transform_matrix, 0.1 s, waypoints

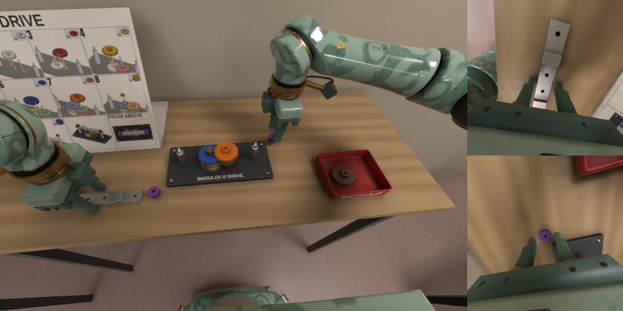R 526 -143 36, 0 0 -100, -100 0 0, 37. L 389 282 13, 1 0 -100, 100 -1 1, 39. Base. Camera 201 -6 403, 57 -5 -82, -9 -100 0
right matrix: 0.001 -1.000 -0.003 0.526 -1.000 -0.001 -0.001 -0.143 0.001 0.003 -1.000 0.036; gripper: 0.037
left matrix: 0.009 1.000 0.006 0.389 1.000 -0.009 0.001 0.282 0.001 0.006 -1.000 0.013; gripper: 0.039
base: 0.000 0.000 0.000

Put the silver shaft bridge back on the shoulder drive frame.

right matrix: 0.010 -1.000 0.001 0.526 -1.000 -0.010 -0.003 -0.142 0.003 -0.001 -1.000 0.037
left matrix: 0.009 1.000 0.006 0.389 1.000 -0.009 0.001 0.282 0.001 0.006 -1.000 0.012; gripper: 0.018
